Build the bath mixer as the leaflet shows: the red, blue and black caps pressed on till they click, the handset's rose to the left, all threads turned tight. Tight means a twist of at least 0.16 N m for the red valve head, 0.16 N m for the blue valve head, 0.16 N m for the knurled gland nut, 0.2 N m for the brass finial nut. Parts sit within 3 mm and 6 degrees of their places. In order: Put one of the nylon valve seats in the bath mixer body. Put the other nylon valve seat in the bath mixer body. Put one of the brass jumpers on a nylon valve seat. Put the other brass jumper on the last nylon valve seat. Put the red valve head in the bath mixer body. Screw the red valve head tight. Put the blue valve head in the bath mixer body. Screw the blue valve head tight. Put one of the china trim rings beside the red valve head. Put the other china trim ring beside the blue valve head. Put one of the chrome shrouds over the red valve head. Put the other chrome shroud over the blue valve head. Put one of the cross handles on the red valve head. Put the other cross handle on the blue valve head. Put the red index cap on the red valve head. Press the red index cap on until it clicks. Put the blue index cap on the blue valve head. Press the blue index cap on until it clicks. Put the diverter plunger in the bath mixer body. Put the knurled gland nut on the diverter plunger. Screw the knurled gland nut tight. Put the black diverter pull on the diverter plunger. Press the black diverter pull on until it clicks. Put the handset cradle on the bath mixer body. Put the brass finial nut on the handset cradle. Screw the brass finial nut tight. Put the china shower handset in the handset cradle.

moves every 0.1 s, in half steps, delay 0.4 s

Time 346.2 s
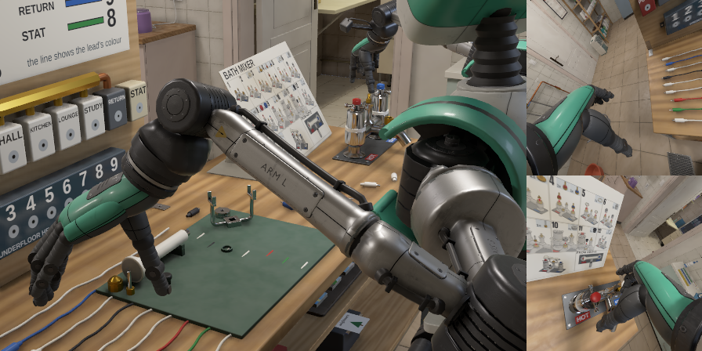C521 R562614701500600500471500596071t515488623i516605624m506543575r490540566l479539560e614579607 L456596412500600500600500498096t515512623i521394624m504394625r487393622l472396602e545579365

R451498424500480500500t500509492i500494498
R442500414500476500500t500511484i500492490
R439500411497474501500t501509486i501488482
R437500410497474501500t501510491i501490485
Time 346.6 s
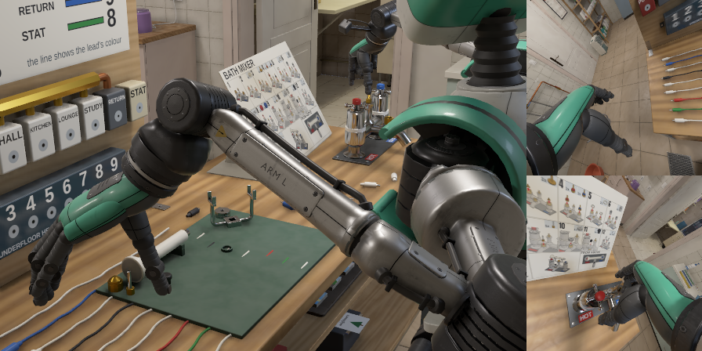C521 R558614694500600500464500593048t515504623i515592626m506544574r490540566l479539560e619579606 L456596413500600500600500498096t515512623i521394624m504394625r487393622l472396602e545579365

R439500411498476499500t501510497i501491492
R438500408498476499500t500507499i501490498
R438498408499474502500t500502500i501495500
R439498409499474502500i501495500
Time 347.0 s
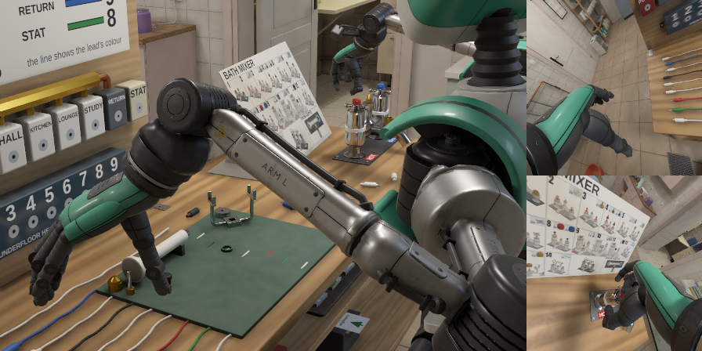C521 R545614675500600501448500585029t516517607i516578609m506544574r490540566l479539560e625579605 L456596412500600500600500498096t515512623i521394624m504394625r487393622l472396602e545579365

R439500411498476499500i500497500
R439500411498476499500t500501500i500497500
R437500410497474501500t501504499e475498507
R439498411497474501500t500502499i500497499
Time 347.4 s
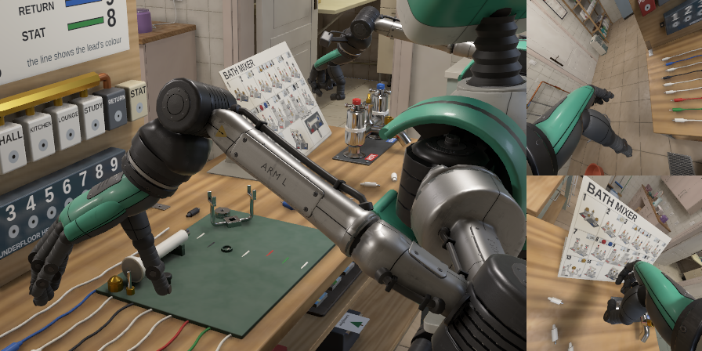C521 R533614658500600501435499576019t517523607i517570608m506544574r490540566l479539560e625580605 L456596412500600500600500498096t515512623i521394624m504394625r487393622l472396602e545579365

R439498409500474500500t500506498i501493497m500500497r500500498l500500498
R439500409500476500500t500499500i500499500m500499500r499500500l499500500
R439500409500476500500t500504499i500498499m500500499r500500499l500500499
R439500409500476500500t500500501i499504501m500500502r500500501l500500501
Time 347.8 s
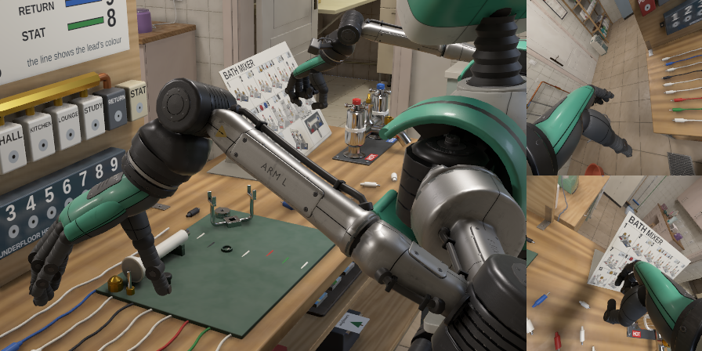C521 R520614639500600500422500563015t517525606i517567608m506544574r490540566l479539560e620580606 L456596413500600500600500498096t515512623i521394624m504394625r487393622l472396602e545579365

R439500411499474502500
R439498411497474501500m500500501e441500502
R439498411498476499500
R439498409500476500500
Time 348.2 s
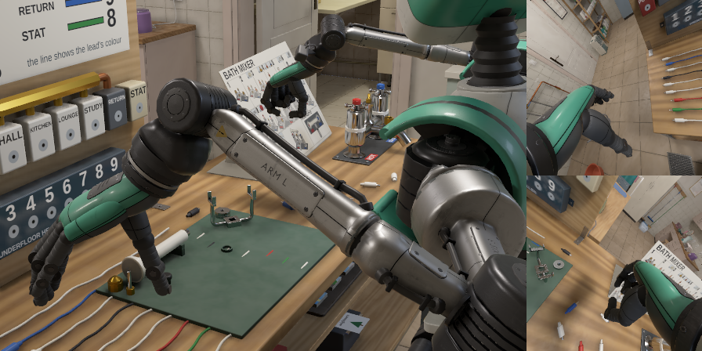C521 R505614616501600501411500545010t517529606i518564607m506543573r490540565l479539559e610582608 L456596412500600500600500498096t515512623i521394624m504394625r487393622l472396602e545579365

R439500409499476502500
R439500409499476502500
R439500411500474500500e427500484
R439500411500474500500e426496479
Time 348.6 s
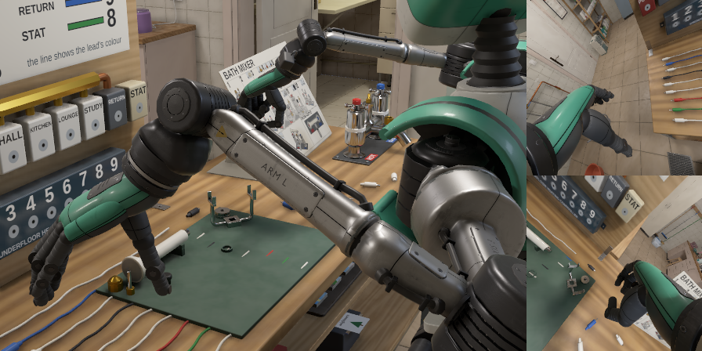C521 R491614597501600501404500528012t517528606i517567607m506543574r490540566l478539559e596582608 L456596412500600500600500498096t515512623i521394624m504394625r487393622l472396602e545579365

R441500410499476502500
R441500410499476502500
R439500409500476500500
R439498409500476500500
